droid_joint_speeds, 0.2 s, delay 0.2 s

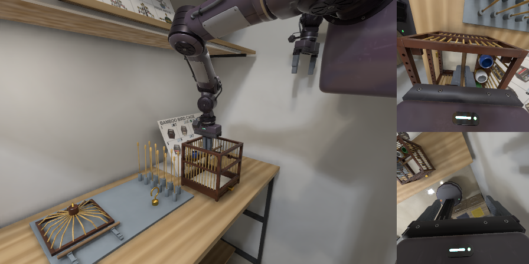R joints -17 139 23 111 -68 42 138, 439 -314 528, 0 0 -100, 0 -100 0, 110. L joints 82 17 -114 66 -57 4 -106, 556 93 180, 3 -9 -100, 93 38 0, 9. Torso joints 944. Base. Camera -111 544 487, 83 -50 -27, -51 -86 4

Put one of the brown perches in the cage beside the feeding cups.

[0.00, 0.00, 0.00, 0.00, 0.00, 0.00, 0.00, 0.00, -0.08, -0.05, -0.03, -0.11, 0.07, 0.00, -0.04, 0.95, 0.000, 0.000, 0.000, 0.00]
